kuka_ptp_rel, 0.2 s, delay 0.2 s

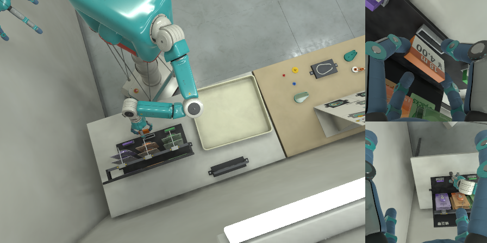R joints 145 40 -85 64 141 -115 -25, 333 -68 620, 0 0 -100, 0 100 0, 126, tips 0 -73 123, 72 0 123, 0 72 123, -72 0 123. L joints 37 55 -46 120 40 -104 104, 428 338 89, 28 32 -90, -62 -66 -43, 50, tips 0 32 123, 33 0 123, 0 -32 123, -33 0 124. Torso joints 459. Base. Camera 413 577 1201, -13 -8 -99, -53 85 0

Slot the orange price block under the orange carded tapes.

R: PTP_REL {A1 0.04, A2 -0.05, A3 0.01, A4 -0.02, A5 0.02, A6 -0.01, A7 0.05}
L: PTP_REL {A1 -0.40, A2 0.36, A3 0.21, A4 0.41, A5 -0.05, A6 0.42, A7 0.05}
L: GRIP(49.7)
L: SET_index({index_x -0.9, index_y 0.0, index_z 0.0})
L: SET_ring({ring_x 1.1, ring_y 0.0, ring_z 0.0})
